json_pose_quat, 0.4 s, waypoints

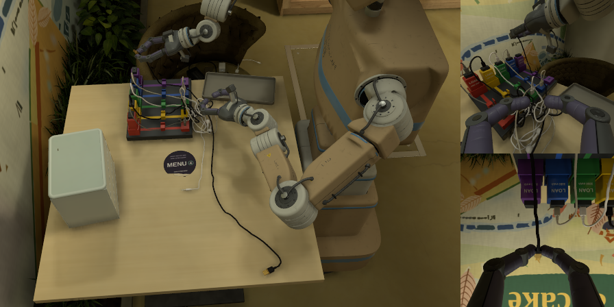R 666 -148 181, 93 2 -36, -1 100 4, 4, tips 0 -9 145, 0 11 145. L 451 -3 134, 63 -72 -31, -75 -66 0, 18, tips 0 17 130, 0 -17 131. Base. Camera 429 899 1124, -3 -57 -82, -100 4 1
{"right": {"position": [0.666, -0.148, 0.181], "rotation": [0.567, 0.008, 0.824, 0.017], "gripper": 0.004, "thumb": [0.000, -0.009, 0.145], "index": [0.000, 0.011, 0.145]}, "left": {"position": [0.451, -0.003, 0.134], "rotation": [0.244, 0.737, -0.332, 0.535], "gripper": 0.018, "thumb": [0.000, 0.017, 0.130], "index": [0.000, -0.017, 0.131]}, "base": [0.000, 0.000, 0.000]}

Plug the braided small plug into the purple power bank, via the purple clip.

{"right": {"position": [0.674, -0.147, 0.197], "rotation": [0.562, 0.110, 0.815, 0.092], "gripper": 0.000, "thumb": [0.000, 0.025, 0.122], "index": [0.000, -0.039, 0.100]}, "left": {"thumb": [0.000, 0.018, 0.130], "index": [0.000, -0.017, 0.130]}}
